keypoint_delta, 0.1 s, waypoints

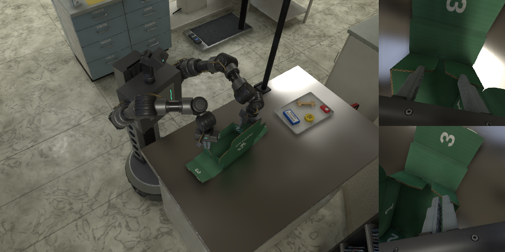R 82 1305 857, 7 100 0, -98 7 21, 5. L 296 1345 994, -14 98 -11, 65 1 -76, 58. Base. Camera 1423, -1 80 60, 100 1 0

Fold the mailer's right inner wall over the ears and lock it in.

R433518439523494486534496462 L500513499505500496500502503 B500500500
